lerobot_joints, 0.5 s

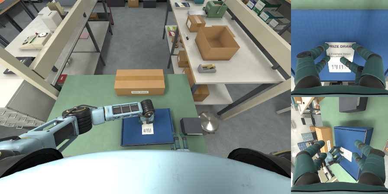R joints -27 56 -73 134 -67 -76 -82, 194 -162 208, 79 0 -62, -62 0 -79, 70, tips 18 -43 131, 19 43 131, -19 43 131, -19 -43 131. L joints 39 12 -87 80 -139 75 -13, 343 -9 80, 1 0 -100, 4 -100 0, 54, tips 19 37 130, 19 -33 130, -19 -33 130, -19 9 124. Torso joints 920. Base. Head 0 60. Camera 115 1 803, 50 0 -87, 0 -100 0
{"right_j1.pos": -27.4, "right_j2.pos": 56.1, "right_j3.pos": -72.8, "right_j4.pos": 134.3, "right_j5.pos": -66.9, "right_j6.pos": -75.8, "right_j7.pos": -81.7, "right_grip.pos": 62, "right_thumb_x.pos": 18.5, "right_thumb_y.pos": -42.9, "right_thumb_z.pos": 131.1, "right_index_x.pos": 18.6, "right_index_y.pos": 43.0, "right_index_z.pos": 130.9, "right_middle_x.pos": -18.6, "right_middle_y.pos": 42.6, "right_middle_z.pos": 131.1, "right_ring_x.pos": -18.6, "right_ring_y.pos": -42.6, "right_ring_z.pos": 130.9, "left_j1.pos": 39.4, "left_j2.pos": 11.5, "left_j3.pos": -87.5, "left_j4.pos": 80.2, "left_j5.pos": -138.8, "left_j6.pos": 75.2, "left_j7.pos": -13.3, "left_grip.pos": 48, "left_thumb_x.pos": 18.6, "left_thumb_y.pos": 37.0, "left_thumb_z.pos": 130.3, "left_index_x.pos": 18.6, "left_index_y.pos": -33.2, "left_index_z.pos": 130.0, "left_middle_x.pos": -18.6, "left_middle_y.pos": -32.9, "left_middle_z.pos": 130.5, "left_ring_x.pos": -18.6, "left_ring_y.pos": 8.8, "left_ring_z.pos": 124.3, "t1.pos": 920.0, "forward.pos": 0.0, "left.pos": 0.0, "turn_left.pos": 0.0, "pan.pos": 0.0, "tilt.pos": 60.1}

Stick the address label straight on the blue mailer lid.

{"right_j1.pos": -27.3, "right_j2.pos": 56.4, "right_j3.pos": -72.7, "right_j4.pos": 134.5, "right_j5.pos": -66.6, "right_j6.pos": -75.7, "right_j7.pos": -81.6, "right_grip.pos": 63, "right_thumb_x.pos": 18.5, "right_thumb_y.pos": -43.0, "right_thumb_z.pos": 130.9, "right_index_x.pos": 18.6, "right_index_y.pos": 43.4, "right_index_z.pos": 130.8, "right_middle_x.pos": -18.6, "right_middle_y.pos": 42.8, "right_middle_z.pos": 131.0, "right_ring_x.pos": -18.6, "right_ring_y.pos": -43.2, "right_ring_z.pos": 130.8, "left_j1.pos": 39.2, "left_j2.pos": 10.8, "left_j3.pos": -87.5, "left_j4.pos": 78.6, "left_j5.pos": -138.4, "left_j6.pos": 74.6, "left_j7.pos": -13.8, "left_grip.pos": 35, "left_thumb_x.pos": 18.7, "left_thumb_y.pos": 14.6, "left_thumb_z.pos": 126.1, "left_index_x.pos": 18.6, "left_index_y.pos": -1.6, "left_index_z.pos": 120.9, "left_middle_x.pos": -18.6, "left_middle_y.pos": -1.2, "left_middle_z.pos": 121.4, "left_ring_x.pos": -18.6, "left_ring_y.pos": 3.9, "left_ring_z.pos": 123.1, "t1.pos": 919.4, "forward.pos": 0.0, "left.pos": -0.1, "turn_left.pos": 0.0, "pan.pos": -0.1, "tilt.pos": 60.1}
